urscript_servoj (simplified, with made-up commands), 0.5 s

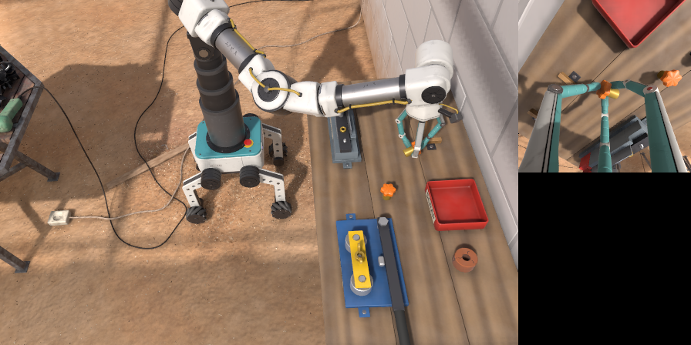R joints 63 54 -28 57 -126 106 -28, 613 -551 907, 3 0 -100, -97 -25 -3, 19, tips 0 -15 197, 15 9 199, -14 8 198. Torso joints 322. Base. Camera 294 -1316 1865, -8 60 -80, 99 0 -11
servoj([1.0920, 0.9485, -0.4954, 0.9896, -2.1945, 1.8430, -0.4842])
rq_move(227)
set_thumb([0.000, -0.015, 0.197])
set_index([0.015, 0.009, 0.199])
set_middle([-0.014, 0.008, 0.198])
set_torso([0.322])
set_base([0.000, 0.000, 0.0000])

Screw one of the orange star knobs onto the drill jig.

servoj([0.5858, 1.1841, -0.2128, 1.3506, -1.8655, 1.4165, -0.3711])
rq_move(248)
set_thumb([0.000, -0.002, 0.193])
set_index([-0.010, -0.002, 0.189])
set_middle([0.009, -0.001, 0.189])
